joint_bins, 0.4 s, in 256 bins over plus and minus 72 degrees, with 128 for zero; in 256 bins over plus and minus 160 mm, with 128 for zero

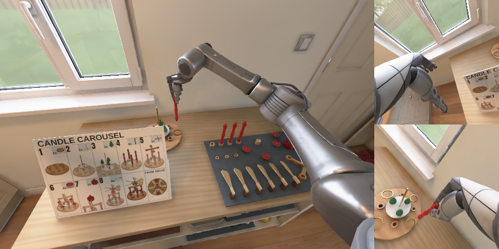R joints 74 38 -46 75 -121 73 -154, 754 -56 1014, 2 1 -100, 94 34 3, 5, tips 16 35 134, 17 64 136, 7 48 68, -11 47 60. L joints 62 123 -37 130 100 -70 51, 455 482 1226, 0 -1 -100, -97 -26 0, 104, tips 9 10 133, 25 -112 135, 6 -113 135, -11 -113 131. Torso joints 682. Base. Camera 138 -12 1388, 74 -12 -66, -16 -99 0

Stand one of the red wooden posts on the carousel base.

137 106 127 99 121 122 123 0 128 128 128 128 128 128 128 128 128 128 128 128 128 128 128 128 128 128 128 255 128 128 128 128 128 128 128 128 128 128 128 128 128 128 128 128
